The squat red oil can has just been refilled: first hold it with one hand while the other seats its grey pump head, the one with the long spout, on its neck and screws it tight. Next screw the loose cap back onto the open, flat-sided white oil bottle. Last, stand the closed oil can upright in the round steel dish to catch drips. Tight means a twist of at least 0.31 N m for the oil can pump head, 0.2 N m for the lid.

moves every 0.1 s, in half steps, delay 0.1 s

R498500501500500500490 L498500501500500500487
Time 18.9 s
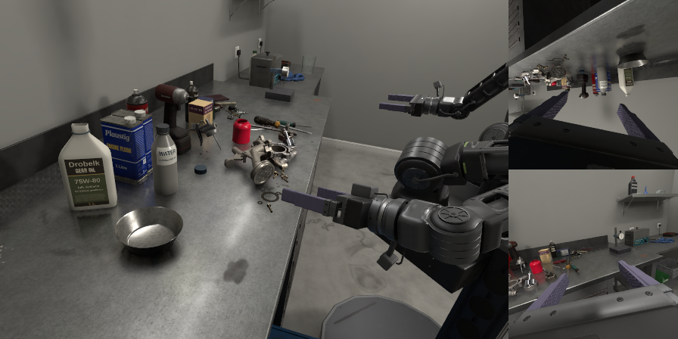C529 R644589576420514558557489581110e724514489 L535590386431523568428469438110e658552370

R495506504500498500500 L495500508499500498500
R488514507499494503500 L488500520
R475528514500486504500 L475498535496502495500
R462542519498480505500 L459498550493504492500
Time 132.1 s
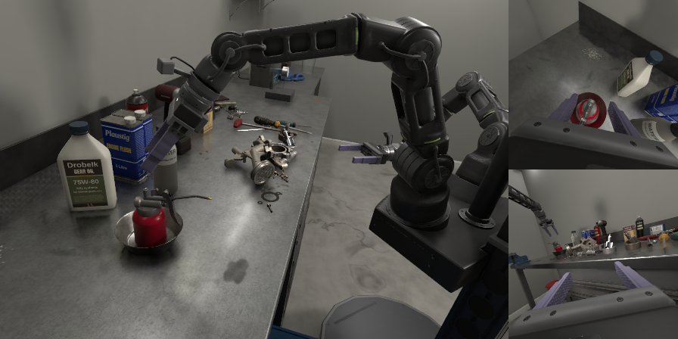C529 R604633535404498472472499596095e710561546 L455580395443581489482500598068e579519410

L510464498
L506480498
hold
hold
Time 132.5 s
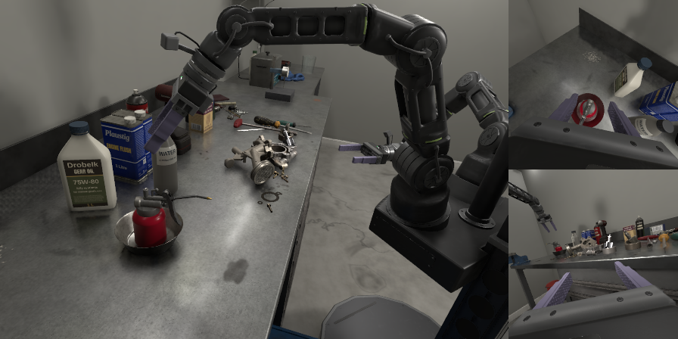C529 R604633535404498472472499596095e710561546 L457571395443581489482500598068e581518411

hold
hold
hold
hold
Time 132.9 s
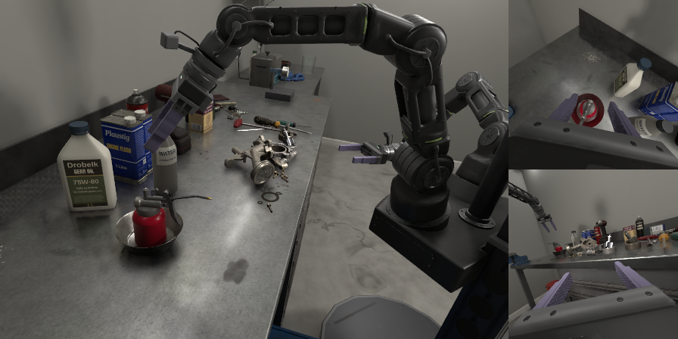C529 R604633535404498472472499596095e710561546 L457571395443581489482500598068e580518411

hold
hold
hold
hold
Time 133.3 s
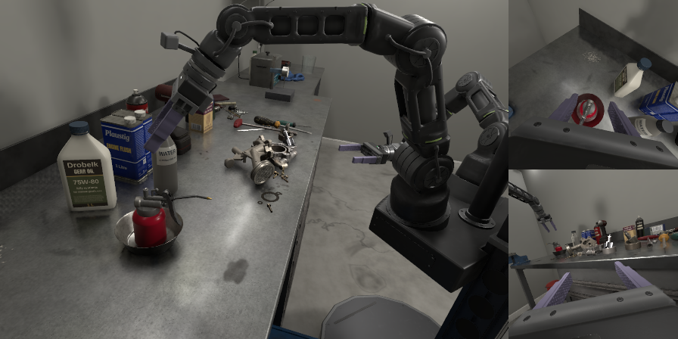C529 R604633535404498472472499596095e710561546 L457571395443581489482500598068e580518411

done
